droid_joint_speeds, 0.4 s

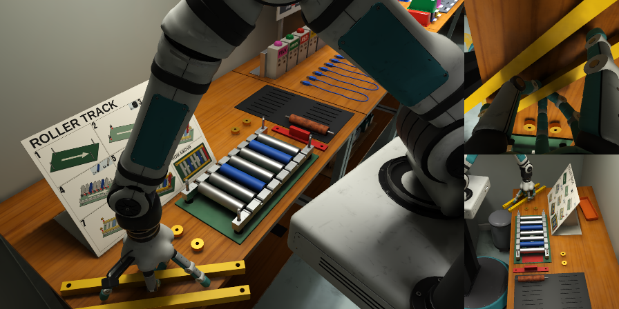R joints -50 42 112 0 26 82, 370 366 14, 0 0 -100, 84 -54 0, 16, tips 0 -15 146, 100 -33 139, 8 15 145, -8 15 145, -102 -33 138. Torso joints 780. Base. Camera -41 501 662, 60 -50 -63, -65 -76 -1

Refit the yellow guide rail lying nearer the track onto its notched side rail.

[0.00, -0.03, 0.01, 0.00, 0.02, 0.00, 0.92, 0.000, 0.000, 0.000, -0.017, 0.005, 0.010, 0.002, -0.001, 0.001, -0.003, -0.002, 0.000, 0.016, 0.005, 0.011, 0.000, 0.000, 0.000, 0.000]
